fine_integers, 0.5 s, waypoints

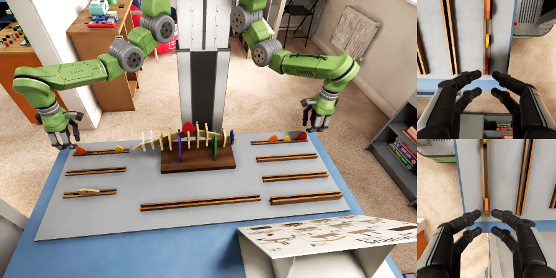R 404 -537 83, 0 0 -100, 100 0 0, 17, tips 18 -17 147, 18 17 147, -18 16 147, -18 -17 147. L 407 391 99, 0 -1 -100, -100 0 0, 18, tips 18 17 147, 18 -17 147, -18 -16 147, -18 17 146. Base. Camera 987 -115 698, -67 10 -74, 11 99 4
40354,-53662,8290,22189,22202,23,1744,1822,-1659,14654,1842,1685,14654,-1842,1645,14674,-1842,-1702,14652,40655,39100,9877,22141,-22199,76,1792,1799,1708,14661,1842,-1685,14677,-1842,-1642,14685,-1842,1671,14649,0,0,0

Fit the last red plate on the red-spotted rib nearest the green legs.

40352,-53727,8245,22148,22200,-10,1776,1820,-1668,14653,1842,1718,14664,-1842,1656,14619,-1842,-1714,14649,40515,39434,9115,22174,-22233,-8,1777,1799,1717,14660,1842,-1684,14687,-1842,-1674,14695,-1842,1647,14678,5,5,0
